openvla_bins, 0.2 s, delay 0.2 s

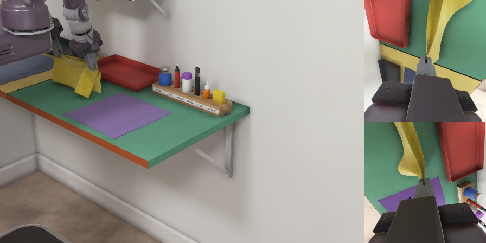R -303 -189 1855, 11 68 72, 72 -56 42, 3. L -446 -247 1971, 24 72 65, -62 63 -47, 3. Base. Camera 767, 0 -90 -44

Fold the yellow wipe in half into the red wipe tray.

143 119 134 146 140 109 15 142 118 134 149 136 111 12 128 128 128
